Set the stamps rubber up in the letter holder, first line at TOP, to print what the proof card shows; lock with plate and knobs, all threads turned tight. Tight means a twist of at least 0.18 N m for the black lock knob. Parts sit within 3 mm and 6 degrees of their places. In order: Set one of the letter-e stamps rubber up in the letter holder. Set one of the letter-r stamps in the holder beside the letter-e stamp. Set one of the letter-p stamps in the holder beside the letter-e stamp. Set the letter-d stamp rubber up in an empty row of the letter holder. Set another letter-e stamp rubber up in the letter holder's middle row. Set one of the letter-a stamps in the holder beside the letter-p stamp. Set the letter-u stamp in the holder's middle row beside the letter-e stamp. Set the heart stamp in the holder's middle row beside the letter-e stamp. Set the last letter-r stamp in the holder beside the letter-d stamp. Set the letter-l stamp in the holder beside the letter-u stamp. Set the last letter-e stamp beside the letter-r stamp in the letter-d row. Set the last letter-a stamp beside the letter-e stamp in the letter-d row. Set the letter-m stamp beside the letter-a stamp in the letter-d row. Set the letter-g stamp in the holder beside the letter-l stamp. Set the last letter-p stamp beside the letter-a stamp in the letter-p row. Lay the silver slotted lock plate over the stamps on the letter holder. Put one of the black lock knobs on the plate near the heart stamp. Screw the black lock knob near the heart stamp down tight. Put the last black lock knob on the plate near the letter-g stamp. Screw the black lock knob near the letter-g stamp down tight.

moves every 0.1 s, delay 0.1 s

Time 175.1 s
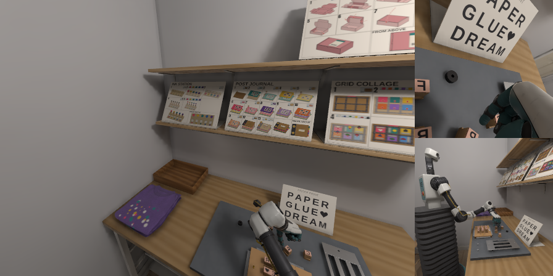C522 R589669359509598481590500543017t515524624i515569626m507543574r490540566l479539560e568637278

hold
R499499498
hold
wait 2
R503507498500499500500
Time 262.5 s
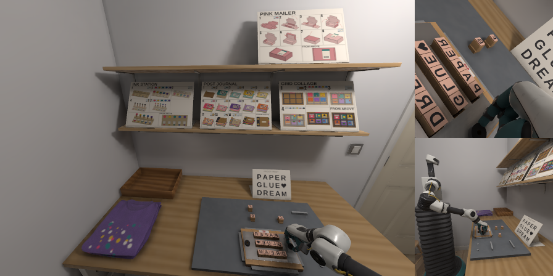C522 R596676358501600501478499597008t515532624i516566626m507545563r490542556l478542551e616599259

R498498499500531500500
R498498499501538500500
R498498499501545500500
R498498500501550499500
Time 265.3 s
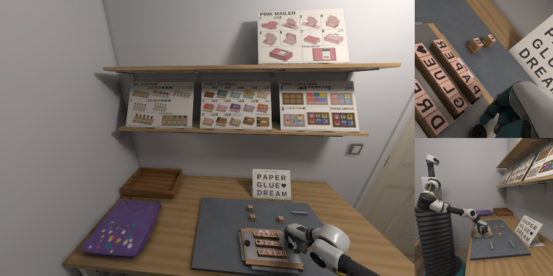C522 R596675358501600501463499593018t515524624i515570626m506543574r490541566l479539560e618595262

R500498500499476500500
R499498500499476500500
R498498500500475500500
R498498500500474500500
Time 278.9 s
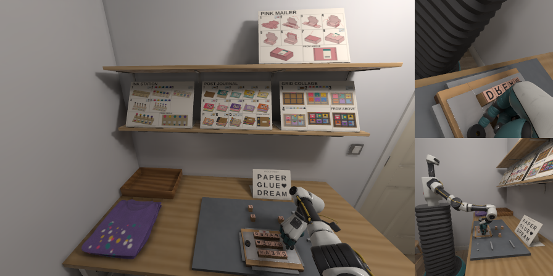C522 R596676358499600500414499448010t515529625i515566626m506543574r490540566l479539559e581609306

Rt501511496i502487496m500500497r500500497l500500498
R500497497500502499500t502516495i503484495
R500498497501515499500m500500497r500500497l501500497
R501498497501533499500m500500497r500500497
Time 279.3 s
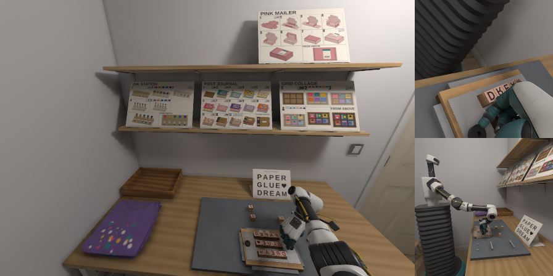C522 R596677358500600500410500456008t514531624i516564625m506543571r490540563l479539557e584611302

R501497496500543499500t502514496m500500497l501501498
R501497496501546500500t504514496i501486496m500500497r500500497l500500498
R500497497501547501500
R500497497501547501500t506514496m500500497r500501497l500500498
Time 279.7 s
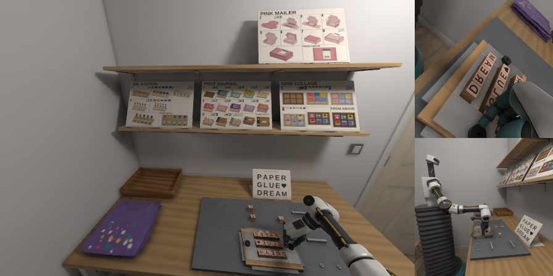C522 R596677358501600500402501519008t512531624i515564625m506543568r490540560l479540555e603610281

R499497497501545500500
R499497497501540500500t506514496m500500497r500501498l500501498
R498498497501533501500
R498498498501528500500t506513496m500501498r500501498l500501498
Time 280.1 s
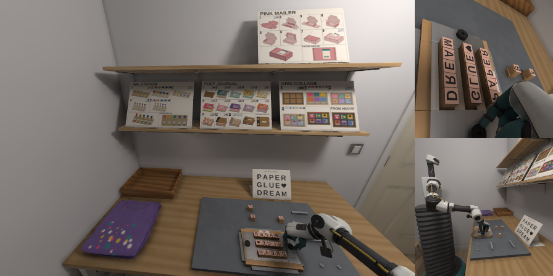C522 R596677358501600500429500570008t513531624i515565625m507544564r490541558l478540552e615599267

R498498498501527500500
R497498498501526500500
R497497498500526500500m500501499r500502499l500501499
R497498498500526501500
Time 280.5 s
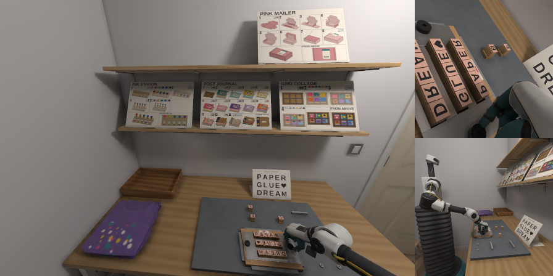C522 R596677358501600500461500592008t514532624i515565626m507545563r490542556l478541551e617597262

R496498498501526501500
R496497498501526500500
R496497498501532500500
R496497499501539500500
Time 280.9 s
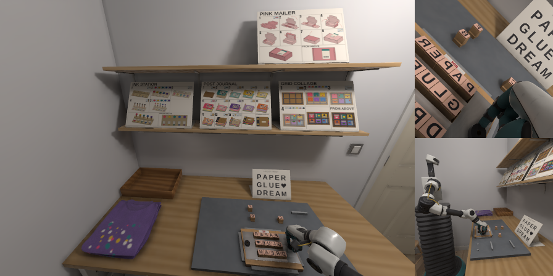C522 R596677358501600501501499600009t514532624i515565626m507545562r490543556l478542550e613606257

R497498499501545500500
R497497499501550500500
R497497500500554499500
R496498501500556499500
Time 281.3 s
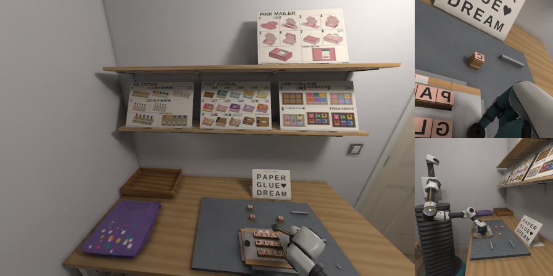C522 R596677357501600501567499574008t516532624i515564625m507545562r490543556l478542550e594628259

R496498502501555500500
R497497502501555500500
R498497501500556499500
R498498502500556499500
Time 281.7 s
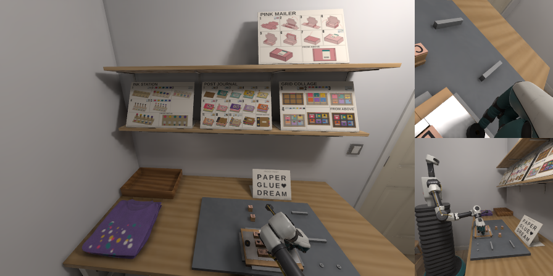C522 R596677357501600500600499501008t515531624i515563625m507545562r490543556l478542550e572637276

R499497502500546499500t502508498i501492498
R499496501500526499500t501502500i500499500
R500495500500500499500t501499500i500502500
R500495499500472500500t501497500i500504500
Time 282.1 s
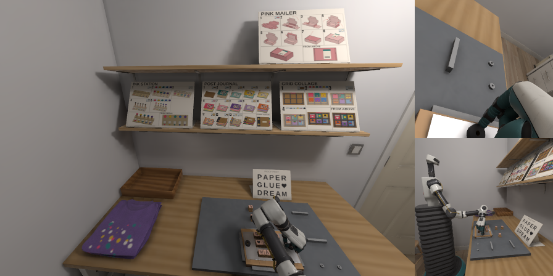C522 R596676357502600499593498464011t514530624i515565626m507545562r490543556l478542550e566634286

R500495499500453500500t501495500i500505500m500500502r500499501l500499501
R500496498500446500500t500495500m500499506r500499502l501497503
R500498498500446500500i500502500r500498506l500499504
R500499499500445500500m500500506r500499504l501498504
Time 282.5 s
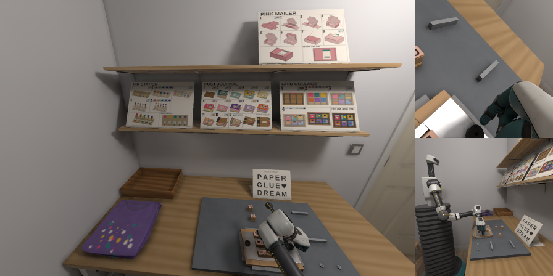C522 R596676358502600500593498538018t515525624i515570626m507544567r490542558l478540553e580636268

R499499500500445500500m500501504r500497504l501499505
R499498500500445501500r500499505
R498498500500446501500m500500502l500501503
R498498500500448501500l500500502
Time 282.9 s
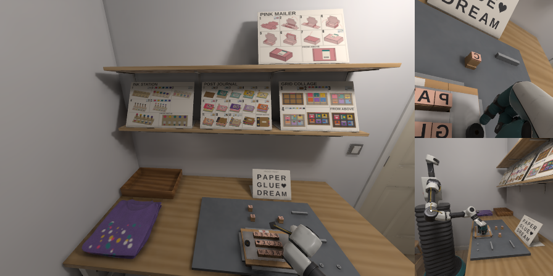C522 R596676358502600500536499593019t515524624i515570626m507545571r490540564l479539558e605618256

R498498501500453501500m500500502r500500502
R499498501500462501500l500500501
R500498501500471501500m499500502
R501498501500476501500
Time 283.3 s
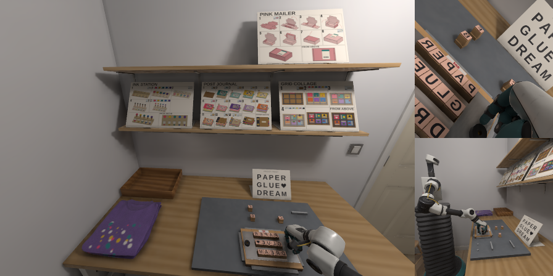C522 R596676358502600501478499598019t515524624i515570626m506545573r491540566l479539560e616600259

R501498501499476501500m500499501
R500498500499476500500m500499501
R499498500500475500500
R499498500500475500500
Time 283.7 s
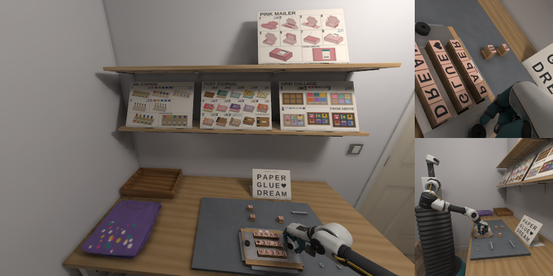C522 R596676358501600501445500584018t515524624i515570626m506544574r491540566l479539560e617595265

R498497500500475500500
R498498499499472500500
R499498500499465500500
R498499500499459500500
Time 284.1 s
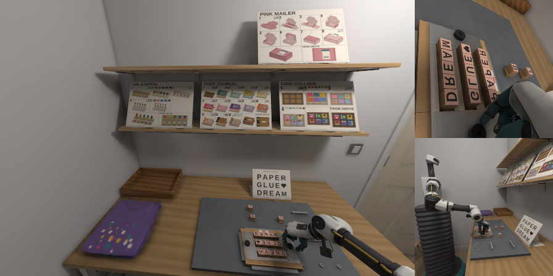C522 R596676358501600500415500553018t515524624i515570626m506544574r490540566l479539560e612603272

R498499500500456500500
R498500500499455500500
R498500500499455499500t500504500i500494500
R498500499499455499500
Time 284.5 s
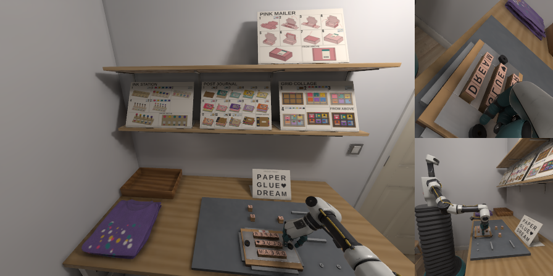C522 R596676358499600501401499490017t515525624i515569626m506543574r490540566l479539560e595612290

R499500498499456498500t500504500i500494500
R497499497498470498500t500504500i500498499
R498498496498488498500
Rt500501500i500496499
